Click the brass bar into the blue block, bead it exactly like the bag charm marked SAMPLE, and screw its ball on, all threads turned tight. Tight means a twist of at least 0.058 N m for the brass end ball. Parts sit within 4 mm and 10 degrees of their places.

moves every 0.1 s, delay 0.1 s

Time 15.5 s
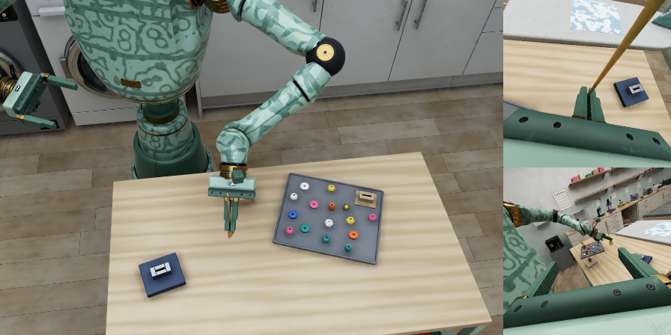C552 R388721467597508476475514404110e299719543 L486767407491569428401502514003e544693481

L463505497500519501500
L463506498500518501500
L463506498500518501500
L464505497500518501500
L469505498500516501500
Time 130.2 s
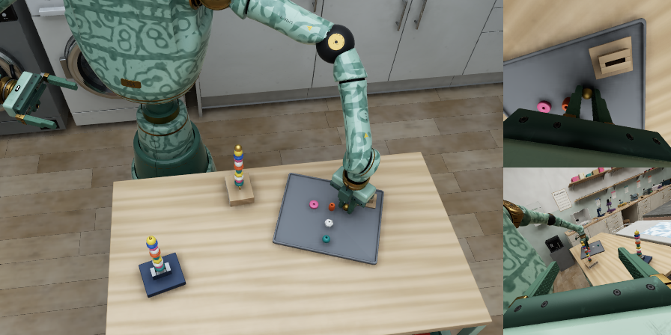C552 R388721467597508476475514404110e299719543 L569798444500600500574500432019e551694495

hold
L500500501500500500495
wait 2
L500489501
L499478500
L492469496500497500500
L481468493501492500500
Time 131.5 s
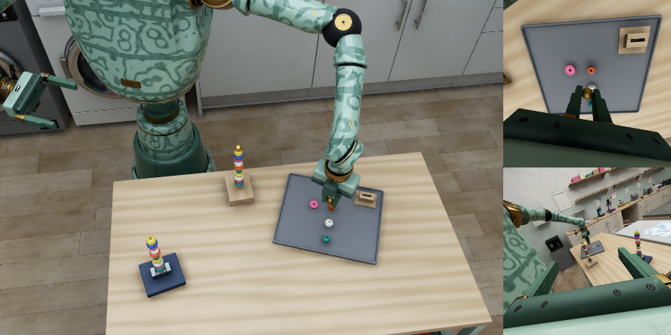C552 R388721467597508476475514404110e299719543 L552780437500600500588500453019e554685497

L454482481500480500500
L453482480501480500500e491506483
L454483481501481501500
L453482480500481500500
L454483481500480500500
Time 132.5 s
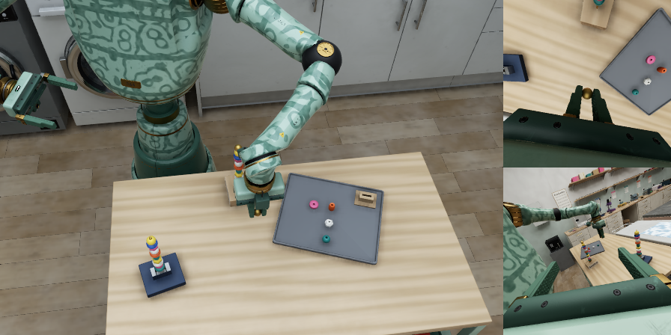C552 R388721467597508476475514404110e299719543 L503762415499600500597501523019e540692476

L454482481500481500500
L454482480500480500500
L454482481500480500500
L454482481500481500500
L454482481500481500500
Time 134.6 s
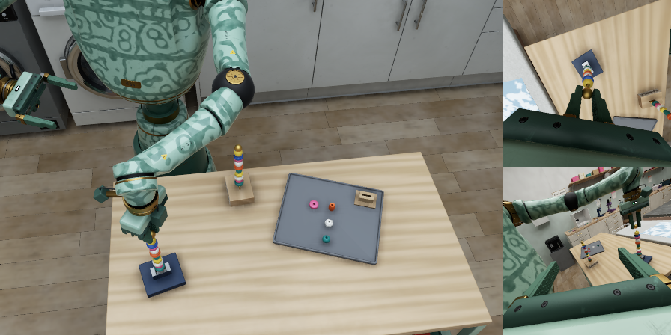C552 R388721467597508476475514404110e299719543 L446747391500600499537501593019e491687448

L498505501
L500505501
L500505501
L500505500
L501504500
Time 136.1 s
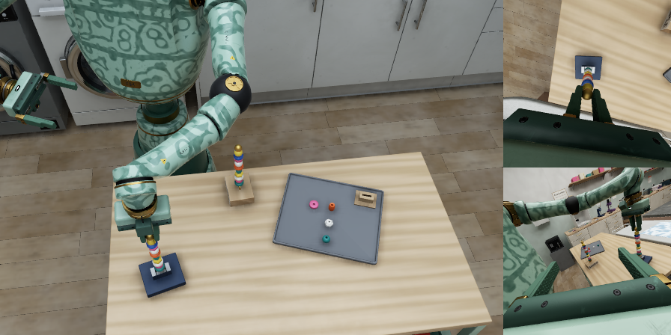C552 R388721467597508476475514404110e299719543 L445750391499600499600501509019e490692449

L501502500499556500500
L501502500499556499500
L501502500499556499500
L501502500499556500500
L502502500499556500500
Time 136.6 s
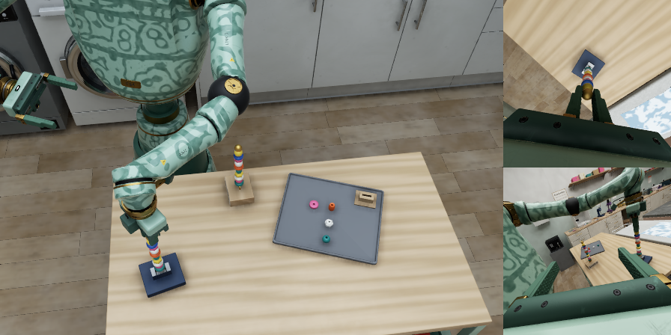C552 R388721467597508476475514404110e299719543 L445750391500600500560500420019e489694449

L502502500499557500500
L502502500499556500500
L502502500499556500500
L502502500498556500500
L502502500498556500500
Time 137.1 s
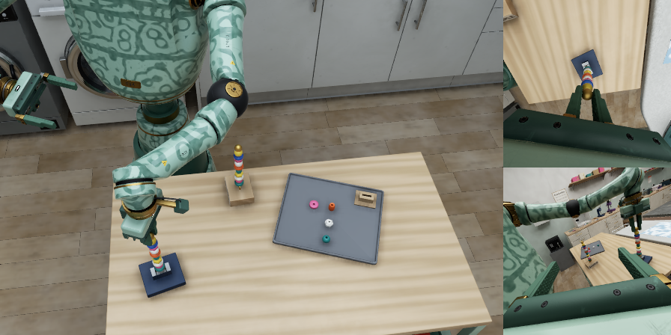C552 R388721467597508476475514404110e299719543 L445750391499600500463500407019e488696449

L501502500499555500500
L501502500499556499500e498500500
L501502500499556499500
L502502500499556500500
L502501500499556500500
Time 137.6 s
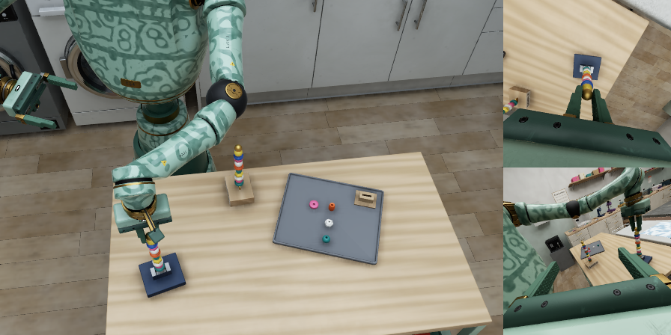C552 R388721467597508476475514404110e299719543 L445750391500600500402500482019e487697450

L501501500499556500500
L501501500499556500500
L501501500499554500500
L501501500499549500500
L502501500499541500500
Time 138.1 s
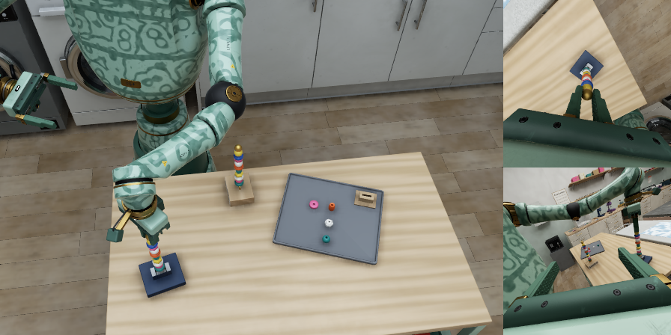C552 R388721467597508476475514404110e299719543 L445750391500600500431500573019e487699450

L502501500499524500500
L502501500500509500500
hold
hold
L501501500500500499510
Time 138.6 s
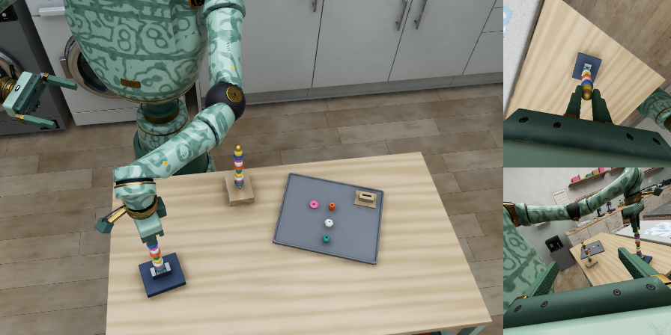C552 R388721467597508476475514404110e299719543 L445750391499600500456500590019e487700451

hold
L501501500500500500500
hold
L500499500500498500500
L500499500500485500500
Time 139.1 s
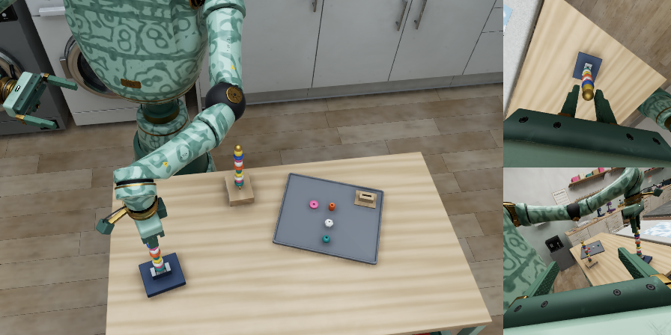C552 R388721467597508476475514404110e299719543 L445751391500600500455500590029e487700451

L500499500500470500500
L501500500501457500500
L501500500501450500500
L500499501501447500500
L500499501501447500500
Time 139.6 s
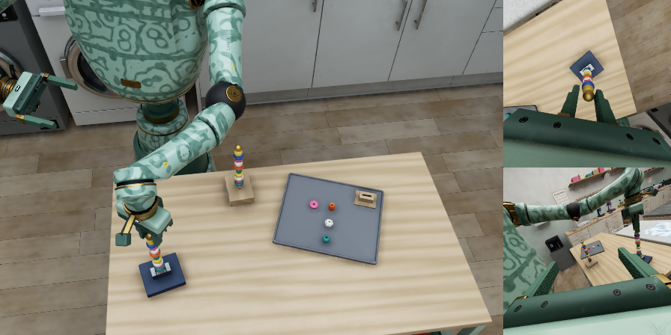C552 R388721467597508476475514404110e299719543 L445751391500600500409500542029e487699450

L500500501501447499500e502494498
L500500500501447499500
L500499500501447500500
L500499501501447500500
L500499501501447500500
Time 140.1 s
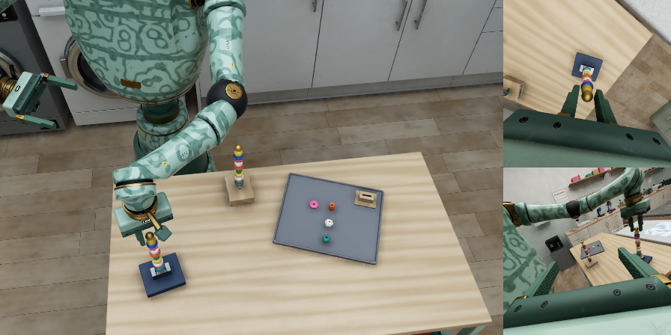C552 R388721467597508476475514404110e299719543 L445751391500600500414500448029e488697450

L500499500501447500500
L500500500501447500500
L500500500501447500500
L500499501501447499500
L500499501501446499500
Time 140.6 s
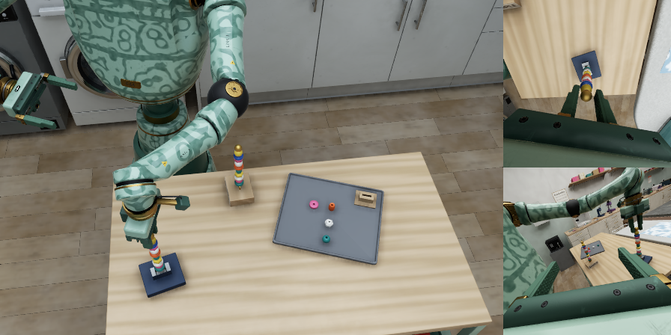C552 R388721467597508476475514404110e299719543 L445751391500600500495500400029e488696449

L500500501501447500500
L501499500501447500500
L501499500501447500500
L500499500501446500500
L500500501501447500500
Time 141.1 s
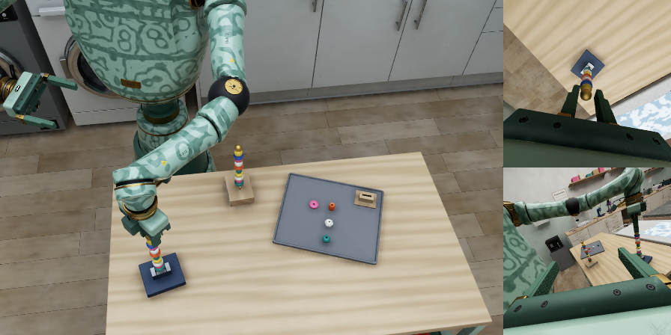C552 R388721467597508476475514404110e299719543 L445750391500600500580500440029e489694449

L500500501501447500500
L500499501501447500500
L500499500501447500500
L500499500501447500500
L500500501501447500500
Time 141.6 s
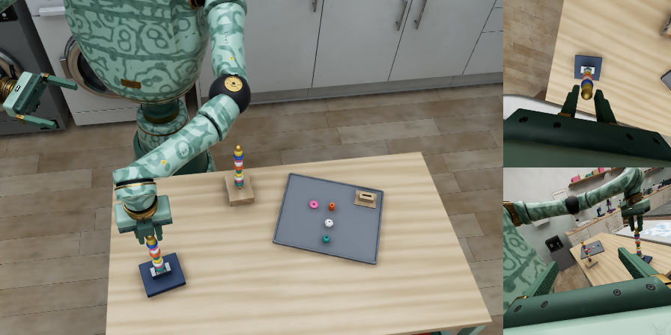C552 R388721467597508476475514404110e299719543 L445750391500600500594500533029e489692449

L500499501500447500500
L500499500500448500500
L500499500501453500500
L500500501501461500500e499494498
L500499501501477500500
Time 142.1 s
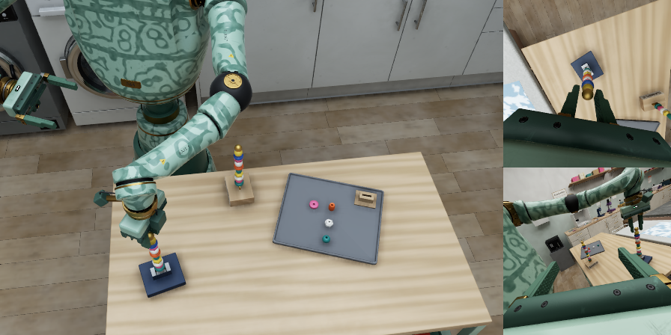C552 R388721467597508476475514404110e299719543 L445750391500600500531500595029e490690448

L500497501500492500500
hold
hold
L500500500
L500500500500500500494
hold
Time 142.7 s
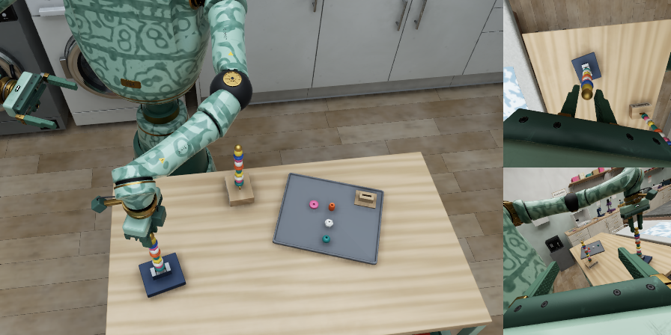C552 R388721467597508476475514404110e299719543 L445750391500600500518500598029e490688448

L500499501500500500494
hold
L500499500500500500494
hold
L500499500500509500494
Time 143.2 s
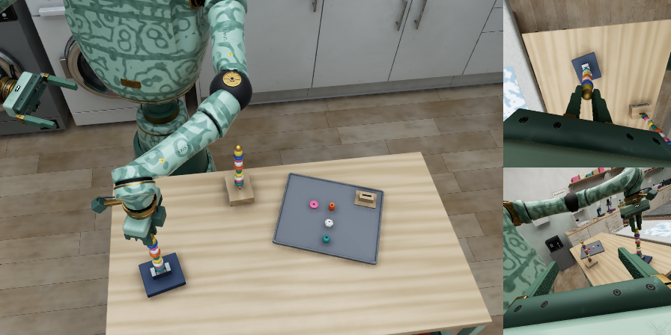C552 R388721467597508476475514404110e299719543 L445750391500600500518500598019e490688448

L500499500499523500500
L500499500499537500500
L500499500499547500500
L500499500499552500500
L500499500499553500500
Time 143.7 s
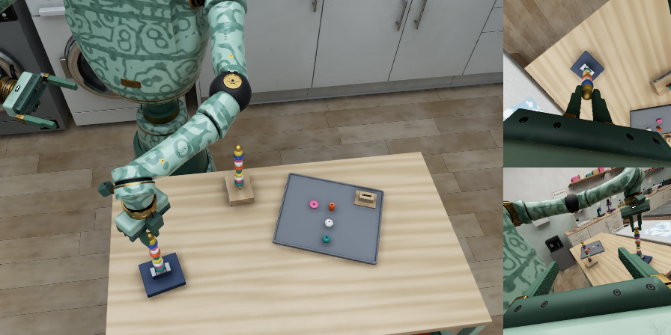C552 R388721467597508476475514404110e299719543 L445750391500600500570500571019e490690448

L500499500499553500500
L500500500499554501500
L500500500499554501500
L501500500499553500500
L501500501499553500500e500501500
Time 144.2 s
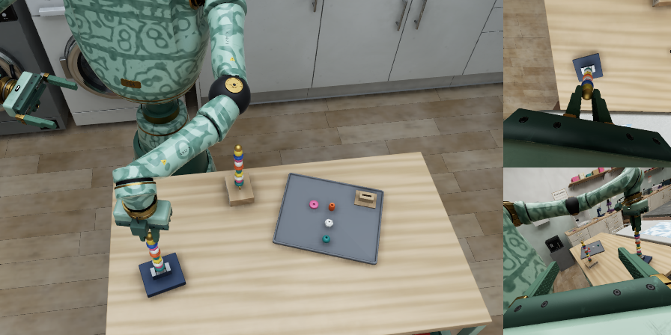C552 R388721467597508476475514404110e299719543 L445750391499600500598501481019e489693449

L500500501499554500500
L500500500499554500500
L501500500499554500500
L501500500499554500500
L501500500498553500500
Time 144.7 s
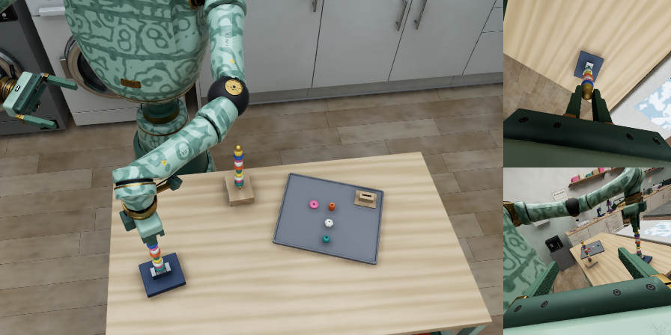C552 R388721467597508476475514404110e299719543 L445750391499600500538501408019e488694449

L501500500498553500500
L501500500499554500500
L501500500499554500500
L501500500499553500500
L501500500498554500500
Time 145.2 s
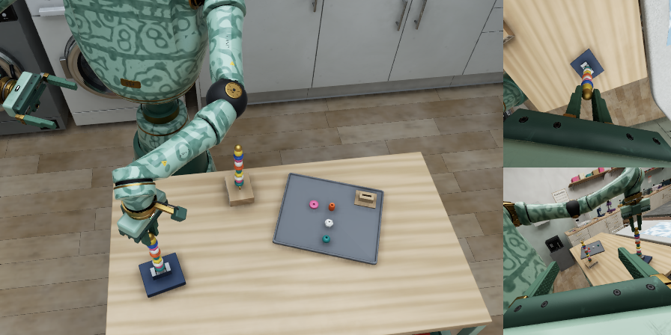C552 R388721467597508476475514404110e299719543 L445750391500600500444500417019e488697450

L501499500498554500500
L501499500499554500500e501500500
L500499500499553500500
L501499500499554500500
L501499500499554501500
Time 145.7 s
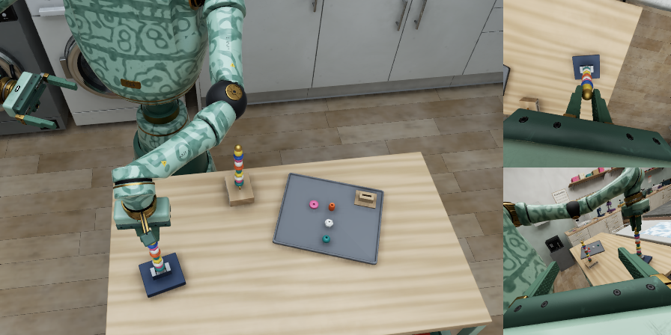C552 R388721467597508476475514404110e299719543 L445750391500600500400500501019e487698450

L501499500499554501500
L501499500499554500500
L501499500499550500500
L501499500499544500500
L501500500499531500500
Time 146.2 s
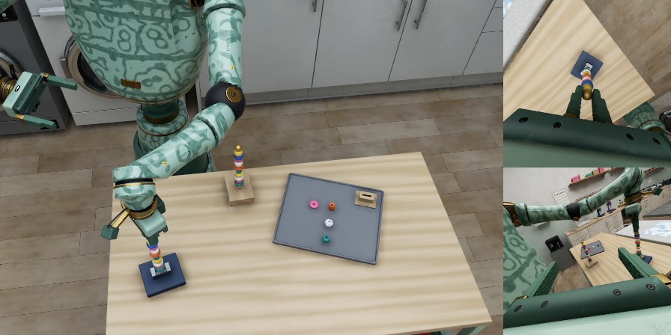C552 R388721467597508476475514404110e299719543 L445750391500600500442500582019e486700450

L501499500499515500500
hold
L501499500500500500500
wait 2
L501500500500499500510
hold
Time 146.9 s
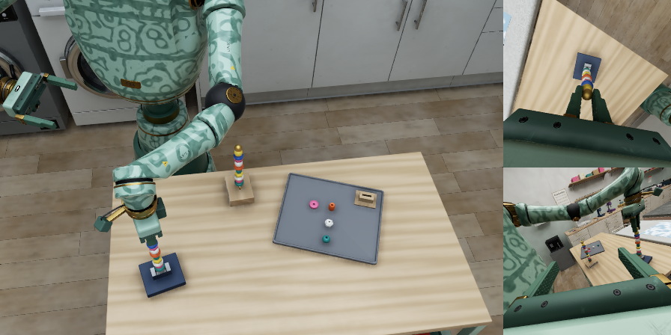C552 R388721467597508476475514404110e299719543 L445750391500600500461500592019e486700451

hold
hold
L499499501500492500500
L499499501500477500500
L500499500501463500500
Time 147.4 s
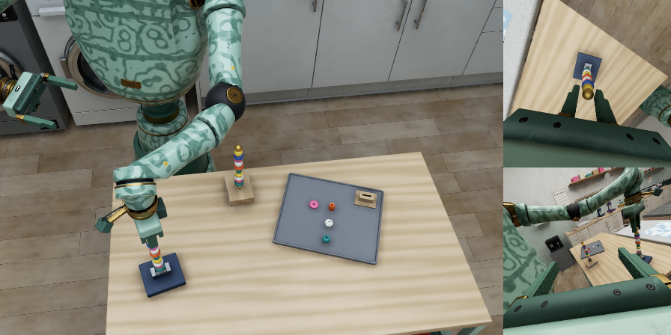C552 R388721467597508476475514404110e299719543 L445750391500600500456500590029e487700451

L501499500501453500500
L500499501501448500500
L500500501501446499500
L500500500501446499500
L500500500501446500500
